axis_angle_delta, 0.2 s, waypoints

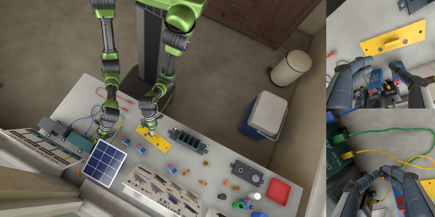R 617 122 830, 0 3 -100, -99 15 0, 4, tips 0 -10 145, 12 11 146, -12 12 147. L 472 301 882, 12 -8 -99, 52 86 0, 34, tips 0 26 146, 12 -25 147, -12 -25 147. Base. Camera 782 481 2175, -34 -12 -93, -52 85 8

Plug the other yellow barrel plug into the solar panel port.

right position: 0.0 0.0 -1.3; gripper: 0.0; thumb: 0.0 0.7 -0.3; index: 0.0 -0.4 -0.1; middle: 0.0 -0.6 -0.2
left position: 0.0 0.0 0.0; rotation: 0.99 0.12 -0.04 0.1; gripper: 3.4; thumb: 0.0 0.0 0.0; index: 0.0 0.0 0.0; middle: 0.0 0.0 0.0
base: 0.0 0.0 0.0
